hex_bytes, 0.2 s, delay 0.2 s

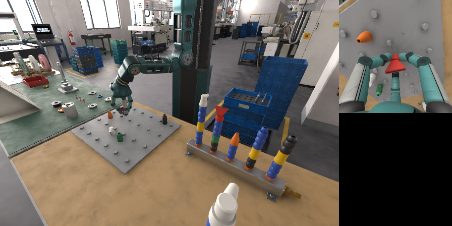R -231 394 663, 0 100 0, 100 0 -3, 18, tips 0 -18 152, 15 9 152, -15 9 152. Base. Camera 438, 0 52 85, 100 1 0

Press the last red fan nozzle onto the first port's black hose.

5FC8DE7608048056B7FAD8008347D97D77E57BF8347E67C0800800800
